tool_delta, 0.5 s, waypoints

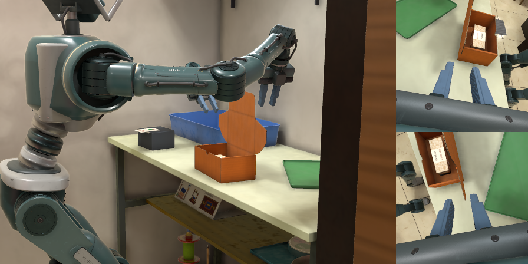R 208 233 1747, -15 93 35, 92 0 39, 28. L 48 309 2109, 33 58 -75, -92 0 -40, 28. Base. Camera 1231, 0 18 98, 100 0 0

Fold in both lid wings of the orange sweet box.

R486500554 L520499552499500501500 B500500500
